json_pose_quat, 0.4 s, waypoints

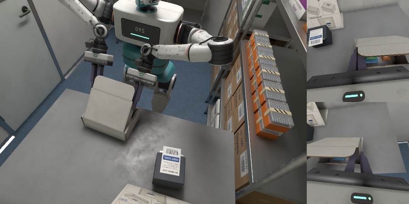R 436 -99 152, 61 12 -78, -5 -98 -19, 16. L 450 102 136, 70 1 -72, 6 -100 5, 2. Base. Camera 906 330 786, -62 -18 -77, -36 93 7
{"right": {"position": [0.436, -0.099, 0.152], "rotation": [0.081, -0.942, 0.053, -0.322], "gripper": 0.016}, "left": {"position": [0.450, 0.102, 0.136], "rotation": [0.010, 0.926, 0.036, 0.377], "gripper": 0.002}, "base": [0.000, 0.000, 0.000]}

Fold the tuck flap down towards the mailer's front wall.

{"right": {"position": [0.431, -0.111, 0.160], "rotation": [0.193, -0.948, 0.096, -0.233]}, "left": {"position": [0.451, 0.102, 0.135], "rotation": [0.010, 0.927, 0.036, 0.374], "gripper": 0.000}}
